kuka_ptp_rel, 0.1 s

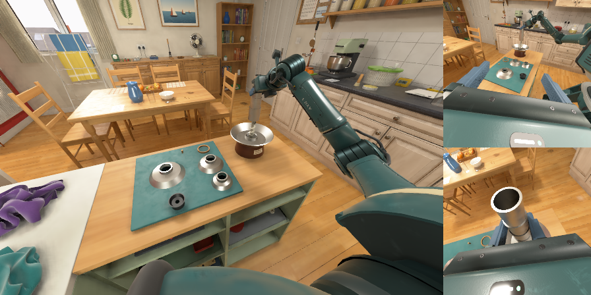R joints 60 49 -27 90 -138 75 22, 646 -406 310, 82 -9 -56, -10 -99 1, 40. L joints 2 56 42 107 -48 88 -52, 362 362 357, 39 -90 -17, -91 -37 -17, 110. Torso joints 371. Base. Head -22 38. Camera 110 -32 512, 73 -29 -62, -37 -93 0

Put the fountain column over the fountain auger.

R: PTP_REL {A1 -2.57, A2 0.42, A3 0.01, A4 0.46, A5 -0.61, A6 -2.20, A7 0.71}
R: GRIP(31.3)
